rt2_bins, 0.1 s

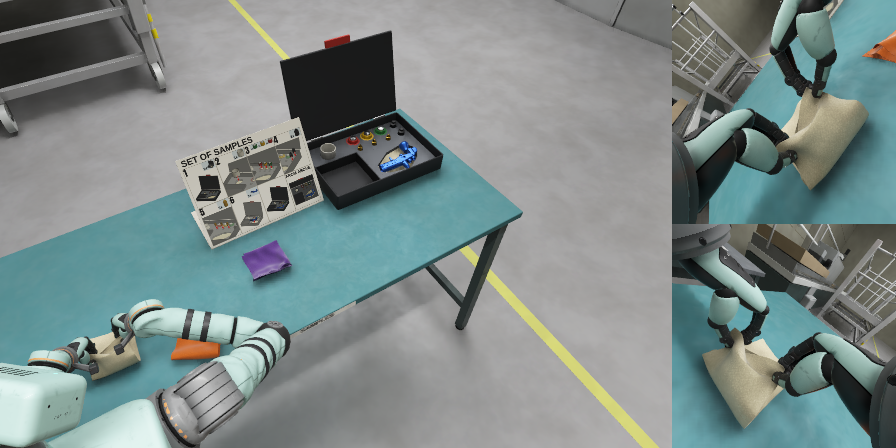R 445 -93 72, 0 29 -96, 95 29 9, 0, tips 14 38 102, 18 46 105, 4 44 103. L 440 -9 55, 0 -5 -100, -96 28 -2, 1, tips 14 -35 103, 17 -48 104, 3 -49 105. Base. Camera -341 -273 1180, 57 -34 -75, -51 -86 0

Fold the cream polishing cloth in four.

0 132 128 125 127 130 128 255 128 128 128 128 128 128 128 128 128 132 127 126 128 128 128 255 128 128 128 128 128 128 128 128 128 128 128 128
